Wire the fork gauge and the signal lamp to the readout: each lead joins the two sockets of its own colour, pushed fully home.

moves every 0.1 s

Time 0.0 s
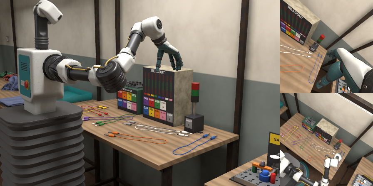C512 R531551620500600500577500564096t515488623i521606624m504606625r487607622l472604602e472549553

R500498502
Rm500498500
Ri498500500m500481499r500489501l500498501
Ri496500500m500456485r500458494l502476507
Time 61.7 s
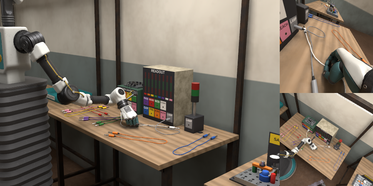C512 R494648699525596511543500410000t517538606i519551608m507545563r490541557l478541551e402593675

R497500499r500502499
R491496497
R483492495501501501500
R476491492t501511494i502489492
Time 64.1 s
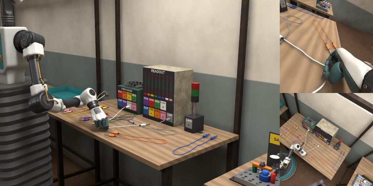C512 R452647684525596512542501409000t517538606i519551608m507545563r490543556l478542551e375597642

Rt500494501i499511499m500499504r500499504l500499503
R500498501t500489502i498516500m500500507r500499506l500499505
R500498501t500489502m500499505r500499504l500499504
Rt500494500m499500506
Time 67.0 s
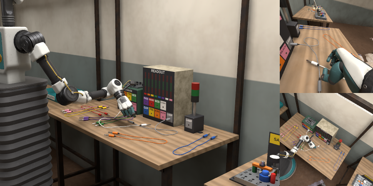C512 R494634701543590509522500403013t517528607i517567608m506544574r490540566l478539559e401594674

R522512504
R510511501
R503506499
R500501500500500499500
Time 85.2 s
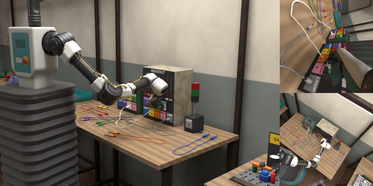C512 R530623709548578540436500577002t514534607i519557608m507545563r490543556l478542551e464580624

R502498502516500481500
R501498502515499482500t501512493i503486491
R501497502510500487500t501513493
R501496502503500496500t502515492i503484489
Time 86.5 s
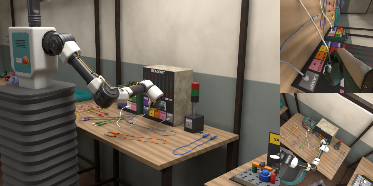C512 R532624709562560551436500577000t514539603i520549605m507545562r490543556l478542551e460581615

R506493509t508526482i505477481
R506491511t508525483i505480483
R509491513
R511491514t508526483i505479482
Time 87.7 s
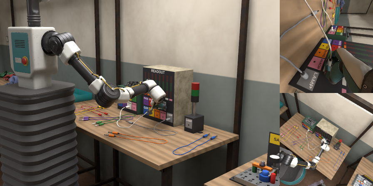C512 R536624712562560551436500577000t514540606i520547608m507545562r490543556l478542551e461582622

R496491504t504494499i499512499m500499509r500498507l501498507
Rt503487502i497518500m500499507r500498508l500498504
Ri498518500m500500507r500498507l500499504
R497494503t500491502i498512499m499500506r500499506l500499503
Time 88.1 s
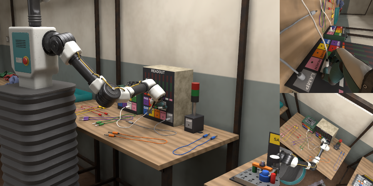C512 R535622713562559552435500576011t517529607i518566607m507544571r490540565l479539557e461581620

Rt500497499i499503500r500500504l500500504
Rt500500499i500499501r500500503l500500504
R500500499r500500501l500500504
R497499496r500500499
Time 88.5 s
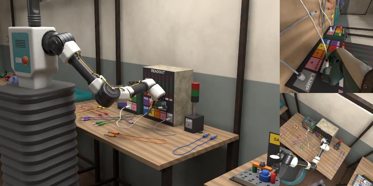C512 R535622713561560552436500577013t517528607i517567608m506543575r490540568l479539562e461581620

R493499492499500501500
R490499489499500501500r500500498l500500499
R490498489
R493498493l500500498
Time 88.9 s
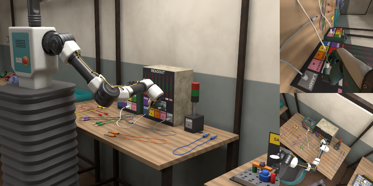C512 R532622709561561551436500577012t517528607i517567608m506543575r490540567l479539561e461579614

hold
hold
hold
Rt501505500i501495500
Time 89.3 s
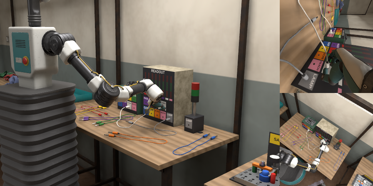C512 R531622708561561551436500577012t517528607i517567608m506543575r490540566l478539560e461579613

R498498501
Ri500495500
Ri500494500
Rt500501500i500499500
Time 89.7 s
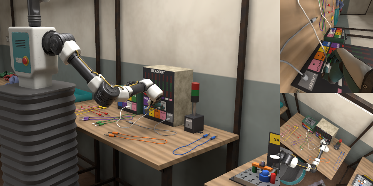C512 R531622708561561551436500577004t518533607i518561609m506543575r490540566l478539560e461579613

Rt500501500i500500499
Rt500503500
Rt500503500
Rt500503500
Rt500500498i501497498m500500499
Rt501506495i502490495m501500497r500501498l501500498
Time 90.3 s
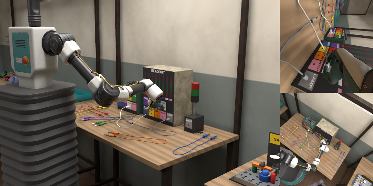C512 R531622708561561551436500577002t518536607i518562608m506544575r490540566l478539560e461579613

Rt502513492i503485492r500500497l501500497
Rt502514492i503485492m500500497r500500497
Rt502515492i502485491m500500497r500500497l501500497
Ri500484490m500500497r500500497
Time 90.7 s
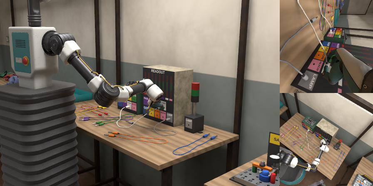C512 R531622708561561551436500577001t518536606i519561608m506544570r490540562l479539556e461579613

Rm500500497r500500497l501500498
Rm500500497r500500497l500500498
hold
Rm500500497r500501497l500500498
hold
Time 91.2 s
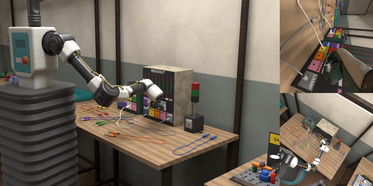C512 R531622708561561551436500576001t518536606i518560608m506544565r490540558l479539553e461579613

Rm500500497l500501498
hold
Rm500501498r499501499l500501499
Rt503522485i505478485l500501499
R500498500t504525482i506475482m500501500r500502499
R501498501t504526481i506475481l500501500
Rl500501500
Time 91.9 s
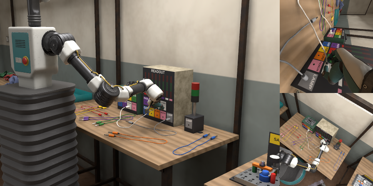C512 R531622708561561551435500576001t518536606i518561608m506545563r490543556l478541551e461579613

R503498503
R506499505
R508499507500501500500
R510499508
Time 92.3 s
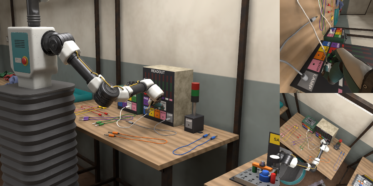C512 R532622709560561551436500576001t520537606i518561607m506545563r490543556l478542551e461580615

R512499509
R512500509
R511499507
R510500506
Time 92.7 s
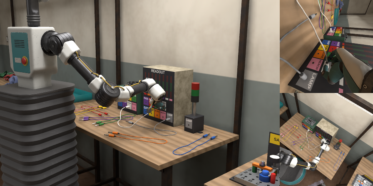C512 R534623711560561551435499576001t520537605i518561607m506545563r490543556l478542551e462581619

R510500507
R510499507
hold
hold
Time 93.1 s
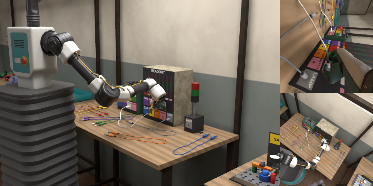C512 R535624711560562551436500576000t521542601i519559606m506545563r490543556l478542551e462581621

Rt501522486
Rt501518489i505479485
R504491505
R505491506t501519486i505478485m500500501
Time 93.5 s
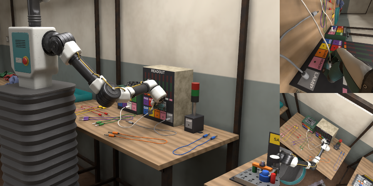C512 R536625712561561551436500577000t521544603i519554605m506545562r490543556l478542551e462581621

R506491506t501520484i505478484
hold
Rt501521483i505478483
Ri505477483
hold
R504491504t500518486i504481486m500500502r499500501l500500501
R500491503t498505496i501494494m500499505r500498503l500499503
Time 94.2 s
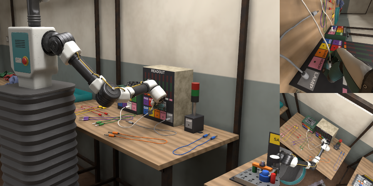C512 R536625712561561551436500577000t521544604i519553607m506545562r490543556l478542551e461582622

R498491502t496489501i498509500m500499507r500498506l501498507
Rt496484503i498513501m500499507r500499508l500498505
Rt496483504i498514501m500499507r500499506l500499504
Rt499491501i499509500m500500503r500500504l500499503
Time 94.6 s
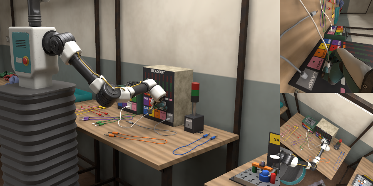C512 R535623712561560551436500577010t518530607i517565608m506544570r490540564l479539557e461581620

Rt500498499i500502500m500500505r500500503l500500504
Ri500498500l500500504
Rl500500504
R497492499
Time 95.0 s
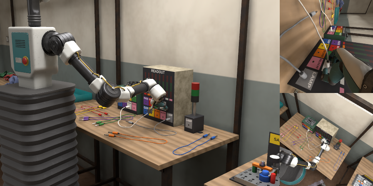C512 R535623712561561551436500577013t518528606i517567608m506543575r490540567l479538561e462581620

R491483494l499501502
R483474487
R475468480r500500499l500500499
R472472479499502502500
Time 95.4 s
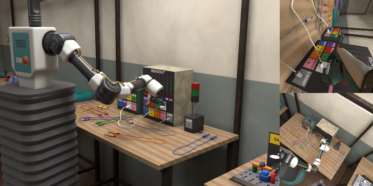C512 R530614707561561550436500577012t518528606i517566608m506543575r490540567l478539562e463572607

R474482483497505504500l500500498
R478491491495508506500l500500498
R483498497494512509500
R485503501493517513500
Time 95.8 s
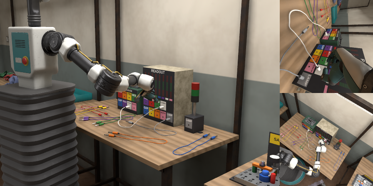C512 R520610701561569540445500584012t518528606i517566608m506543575r490540566l478539560e464563596

R485507502491521517500
R485509502491524519500
R484510502493525521500
R483510502495526522500
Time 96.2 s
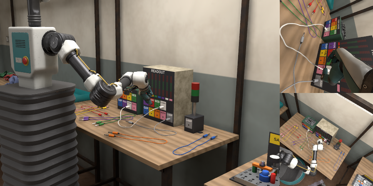C512 R514615700548587513475500597012t518528606i517566608m506543575r490540566l478539560e457578605

R484510502496526522500
R484511502498526523500
R484511502501527523500
R484511501503527523500
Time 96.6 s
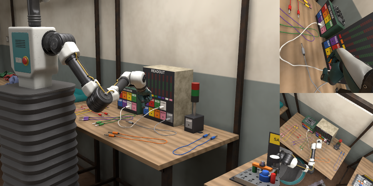C512 R506620700518598497513500599012t518528606i517566608m506543575r490540566l478539560e452586613

R483511501506526522500
R483511501508525521500
R482511501510526521500
R482511502511526520500
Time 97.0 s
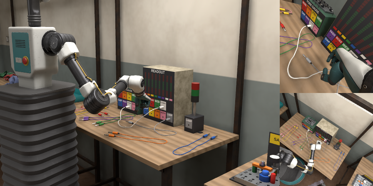C512 R498625701487599507549500587012t518528606i517566608m506543575r490540566l478539560e449587610

R482513502513525518500
R484517505512522515500
R486521508510518511500
R489520509507511507500
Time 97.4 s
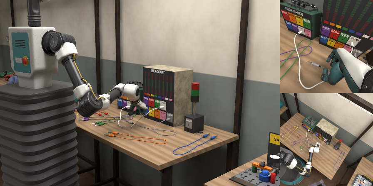C512 R491632703471591530574501567012t518528606i517566608m506543575r490540566l478539560e440591607

R493516508503505503500
R498509506
R499504504
R499501502500500500500
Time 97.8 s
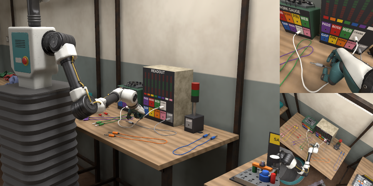C512 R489638706470589534577501564012t518528606i517566608m506543575r490540566l478539560e435594610

hold
hold
R497506507500498499500
R495513513500496499500
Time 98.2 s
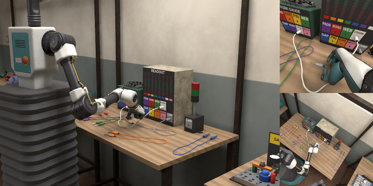C512 R489639707470589534576501565012t518528606i517566608m506543575r490540566l478539560e434595612

R494518516500495499500
R494519514500495499500
R495517509501496500500
R497512504
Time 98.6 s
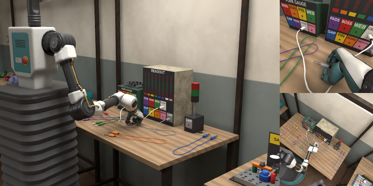C512 R487647712469589533572500570012t518528606i517566608m506543575r490540566l478539560e430599620

R499506501500500500500
Rl501500500
hold
hold
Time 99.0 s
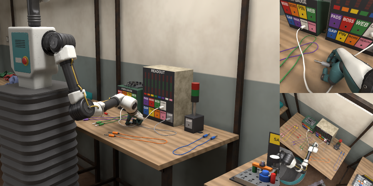C512 R487648712469589533572500570012t518528606i517566608m506543575r490540566l479539560e430600621

Rt500501500i500499500
R500499500t500505500i501495500
hold
R500499500i501495500
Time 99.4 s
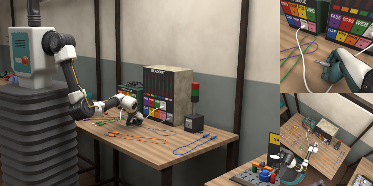C512 R487648712469589533572500570006t518532606i518562608m506543575r490540566l479539560e430600620

Ri500495500
Rt500501500i500495500
Rt500502500i499500500
Rt500503499i501495498m500500499r500500499l500500499
